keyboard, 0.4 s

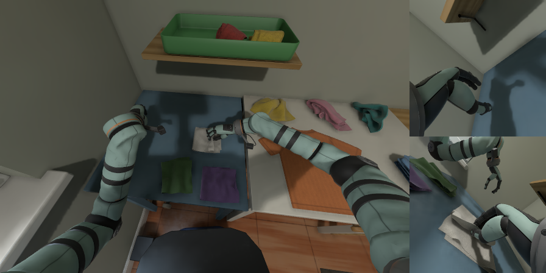R 38 503 342, -47 88 4, -88 -47 8, 0, tips 13 37 102, 17 49 104, 4 49 105. L -223 393 353, -11 93 36, 29 37 -88, 44, tips 12 -11 105, 18 -68 105, 3 -68 106. Base. Head -3 41. Camera 1265, 1 82 58, 100 -1 0

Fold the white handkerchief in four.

R> a1 r3 k1 l9 z14 thumb -2 -23 7 index 1 15 5 middle 0 9 3
